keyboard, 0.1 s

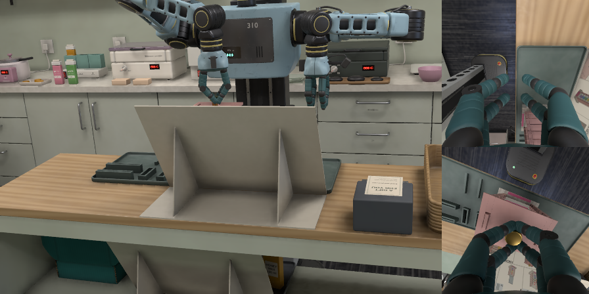R -39 344 1559, 0 100 0, 100 0 6, 0, tips 20 -5 129, 19 5 131, -19 7 131, -19 -3 130. L 246 380 1562, 0 100 0, -31 0 -95, 19, tips 19 18 131, 19 -18 131, -19 -17 131, -19 17 131. Base. Camera 555, -2 30 95, 100 7 0

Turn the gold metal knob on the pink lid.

R> z14 thumb 0 -3 1 index 0 4 2 middle 0 5 2 ring 0 -4 2
